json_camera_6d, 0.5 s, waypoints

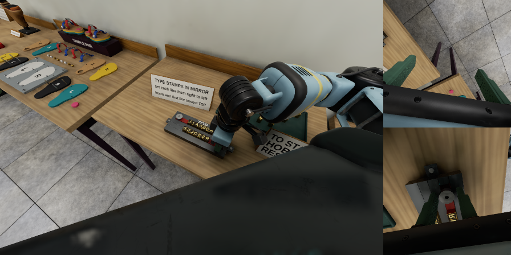R 98 55 442, -1 56 83, -47 73 -50, 35. L -363 -41 180, 0 56 83, -95 25 -17, 110. Base. Head -17 56. Camera 439, 0 -56 -83
{"right": {"position": [0.098, 0.055, 0.442], "rotation": [0.885, 0.392, -0.251, -0.465, 0.730, -0.500], "gripper": 0.035}, "left": {"position": [-0.363, -0.041, 0.180], "rotation": [0.299, 0.789, -0.537, -0.954, 0.247, -0.169], "gripper": 0.110}, "base": [0.000, 0.000, 0.000], "head": [-0.303, 0.977]}

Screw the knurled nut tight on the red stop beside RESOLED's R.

{"right": {"position": [0.098, 0.055, 0.443], "rotation": [0.926, 0.319, -0.202, -0.377, 0.764, -0.524], "gripper": 0.000}, "left": {"position": [-0.363, -0.041, 0.180], "rotation": [0.299, 0.789, -0.537, -0.954, 0.247, -0.169], "gripper": 0.110}, "base": [0.000, 0.000, 0.000], "head": [-0.304, 0.976]}
